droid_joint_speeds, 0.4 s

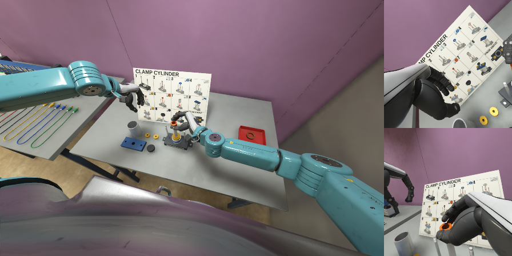R joints 54 12 -92 91 -24 -31 141, 426 184 182, 2 87 -50, 96 12 25, 21, tips 15 28 125, 21 62 125, 4 65 126. L joints 73 81 -80 125 52 -59 54, 433 345 238, 0 0 -100, -100 0 0, 27, tips 15 -26 124, 24 -67 125, 7 -68 125. Torso joints 437. Base. Head 14 54. Camera 102 18 634, 57 14 -81, 25 -97 0

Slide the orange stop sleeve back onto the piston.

[-0.32, -0.09, 0.15, -0.36, -0.46, 0.27, 0.16, 0.81, 0.000, -0.002, -0.001, 0.000, 0.003, 0.000, 0.000, 0.000, 0.000, 0.00, 0.00, 0.00, 0.00, 0.00, 0.00, 0.00, 0.71, 0.000, 0.000, 0.000, 0.000, 0.000, 0.000, 0.000, 0.000, 0.000, 0.001, 0.000, 0.000, 0.000, 0.00, 0.00]
